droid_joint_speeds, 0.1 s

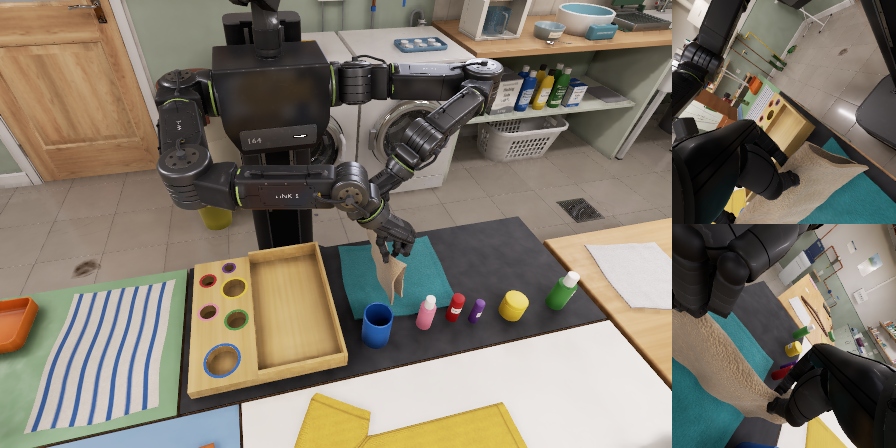R joints 86 1 -86 77 81 -54 -13, 512 188 145, 21 -1 -98, 7 100 0, 2, tips 13 22 104, 15 35 102, 5 38 53, -8 36 47, -18 35 43. L joints 106 75 -109 132 108 -50 -49, 378 180 145, 20 -1 -98, 6 100 0, 0, tips 13 -25 104, 15 -38 104, 5 -38 52, -9 -36 47, -18 -35 43. Torso joints 670. Base. Camera 974 -54 715, -71 18 -69, 23 97 2

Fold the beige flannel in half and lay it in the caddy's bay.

[0.00, 0.60, 0.15, 0.53, 0.21, -0.14, -0.30, 1.00, 0.000, 0.000, 0.000, 0.000, 0.000, 0.000, 0.000, 0.000, 0.000, 0.000, 0.000, 0.000, 0.000, 0.000, 0.000, 0.08, -0.72, 0.09, 0.11, -0.58, 0.24, 1.23, 1.00, 0.000, 0.000, 0.000, 0.000, 0.000, 0.000, 0.000, 0.000, 0.000, 0.000, 0.000, 0.000, 0.000, 0.000, 0.000, 0.001, 0.000, 0.000, 0.00]
